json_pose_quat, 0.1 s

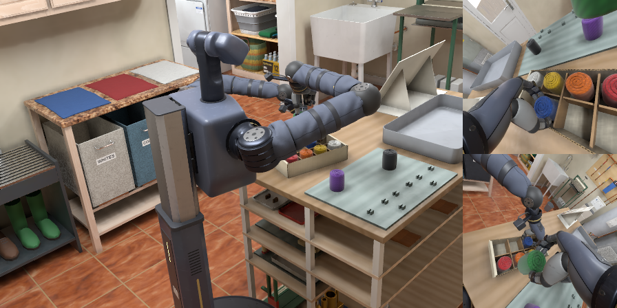R 437 98 255, 0 0 -100, 76 65 0, 46, tips 15 15 124, 24 76 125, 6 76 125, -10 42 56, -22 42 51. L 552 195 76, 1 0 -100, -66 75 0, 46, tips 16 -15 124, 24 -77 125, 7 -76 125, -10 -43 56, -22 -41 51. Base. Camera -542 -1297 973, 39 80 -45, 87 -48 -9
{"right": {"position": [0.437, 0.098, 0.255], "rotation": [0.001, -0.417, -0.909, 0.001], "gripper": 0.046, "thumb": [0.015, 0.015, 0.124], "index": [0.024, 0.076, 0.125], "middle": [0.006, 0.076, 0.125], "ring": [-0.010, 0.042, 0.056], "little": [-0.022, 0.042, 0.051]}, "left": {"position": [0.552, 0.195, 0.076], "rotation": [0.004, -0.351, 0.936, 0.000], "gripper": 0.046, "thumb": [0.016, -0.015, 0.124], "index": [0.024, -0.077, 0.125], "middle": [0.007, -0.076, 0.125], "ring": [-0.010, -0.043, 0.056], "little": [-0.022, -0.041, 0.051]}, "base": [0.000, 0.000, 0.000]}

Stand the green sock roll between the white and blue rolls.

{"right": {"gripper": 0.032, "thumb": [0.016, 0.029, 0.123], "index": [0.023, 0.069, 0.124], "middle": [0.006, 0.068, 0.123], "ring": [-0.011, 0.043, 0.056]}, "left": {"gripper": 0.045, "thumb": [0.016, -0.014, 0.124], "index": [0.024, -0.078, 0.125], "middle": [0.007, -0.077, 0.125], "ring": [-0.010, -0.044, 0.055], "little": [-0.021, -0.041, 0.051]}}
